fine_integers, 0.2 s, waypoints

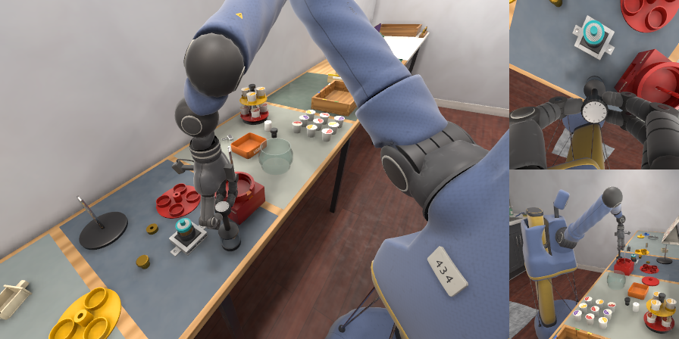R 511 -318 140, 0 -1 -100, -40 -92 1, 28, tips 0 -27 158, 15 21 160, -15 26 159. Base. Camera 465 77 579, -9 -77 -63, -98 18 -8
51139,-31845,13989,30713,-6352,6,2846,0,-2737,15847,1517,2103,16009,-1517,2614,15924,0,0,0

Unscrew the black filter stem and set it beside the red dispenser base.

51186,-31851,14025,30713,-6349,2,2959,0,-2891,15853,1517,2258,16011,-1517,2718,15976,57,-18,7
